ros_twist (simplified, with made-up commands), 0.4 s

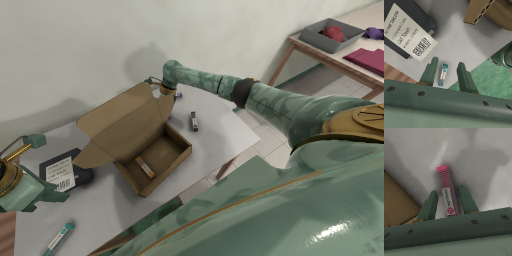R 566 -122 24, -7 49 -87, 86 -41 -30, 42. L 372 231 149, 0 1 -100, -86 -51 0, 38. Base. Camera 143 -37 537, 46 -29 -84, -53 -85 0

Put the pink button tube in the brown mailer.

right_twist: {linear: {x: -0.001, y: 0.002, z: 0.000}, angular: {x: 0.00, y: 0.00, z: 0.00}}
right_gripper: {position: 0.017}
left_twist: {linear: {x: 0.000, y: 0.000, z: 0.000}, angular: {x: 0.00, y: 0.00, z: 0.00}}
left_gripper: {position: 0.038}
cmd_vel: {linear: {x: 0.000, y: 0.000}, angular: {z: 0.000}}
